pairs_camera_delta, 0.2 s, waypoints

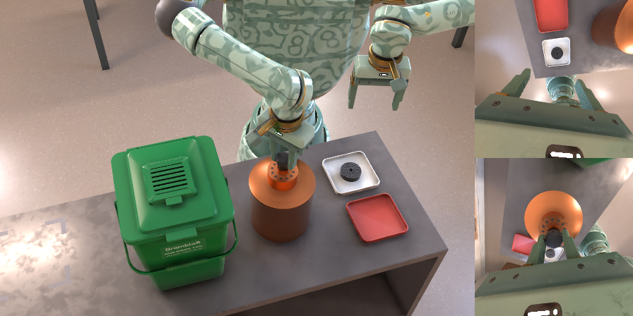R 100 2 1159, 3 62 78, -79 -46 40, 32. L 308 -124 1218, 1 64 77, -100 -5 6, 88. Base. Camera 1131, -2 -64 -77

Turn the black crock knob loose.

R: position x=+0 y=+3 z=+3 rotation rx=-0.6 ry=-9.4 rz=-12.4 grip=-10 | L: position x=+0 y=+0 z=+0 | base forward=+0 left=+0 turn_left=+0.0
